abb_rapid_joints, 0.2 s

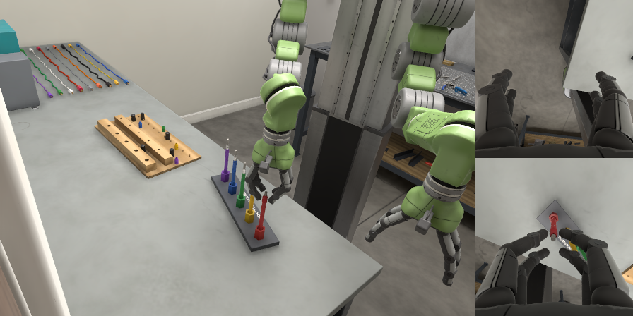R joints -32 4 47 58 127 139 -133, 477 50 149, 0 0 -100, 37 -93 0, 16, tips 18 -16 146, 18 16 146, -18 16 146, -18 -16 146. L joints 26 -15 70 57 122 145 -173, 452 377 178, 0 0 -100, 0 -100 0, 126, tips 18 74 147, 18 -74 147, -18 -74 147, -18 74 147. Torso joints 847. Base. Camera 1054 394 670, -67 -51 -54, -65 76 8
T_ROB_R: MoveAbsJ [-32.0,3.8,46.7,58.4,126.6,139.1,-132.9], vmax, fine, tool0;
T_ROB_R: g_MoveTo 16.3;
T_ROB_R: Set_thumb [18.1,-16.3,146.2];
T_ROB_R: Set_index [18.4,16.0,146.3];
T_ROB_R: Set_middle [-18.4,16.1,146.5];
T_ROB_R: Set_ring [-18.4,-15.9,146.2];
T_ROB_L: MoveAbsJ [25.7,-15.4,69.7,57.0,122.2,145.0,-173.5], vmax, fine, tool0;
T_ROB_L: g_MoveTo 126.1;
T_ROB_L: Set_thumb [18.4,74.0,146.6];
T_ROB_L: Set_index [18.4,-74.1,146.5];
T_ROB_L: Set_middle [-18.4,-74.1,146.5];
T_ROB_L: Set_ring [-18.4,74.1,146.5];
Set_torso [847.5];
Set_base [0.0,0.0,0.0];

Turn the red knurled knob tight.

T_ROB_R: MoveAbsJ [-31.8,3.2,47.7,57.6,127.1,138.6,-138.7], vmax, fine, tool0;
T_ROB_R: g_MoveTo 9.6;
T_ROB_R: Set_thumb [18.1,-12.3,146.2];
T_ROB_R: Set_index [18.4,12.0,146.3];
T_ROB_R: Set_middle [-18.4,11.1,146.5];
T_ROB_R: Set_ring [-18.4,-11.9,146.2];
Set_base [-0.2,-0.1,0.0];
